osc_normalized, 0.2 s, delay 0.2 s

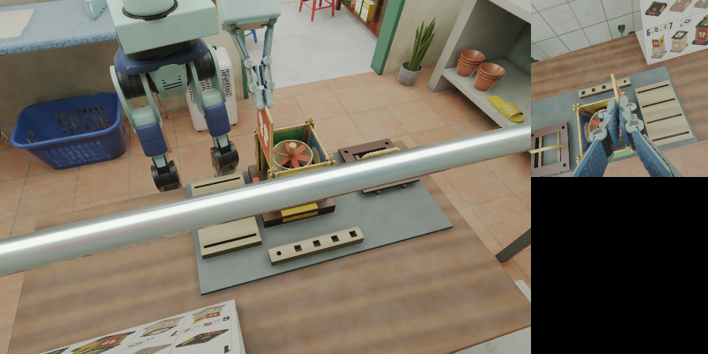R 562 97 1097, 60 -11 -79, -17 -98 0, 3. Camera 978 -85 1434, -58 26 -77, 42 91 -1

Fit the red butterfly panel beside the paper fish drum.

[-0.002, 0.000, -0.158, 0.000, 0.000, -0.006, 1.00]
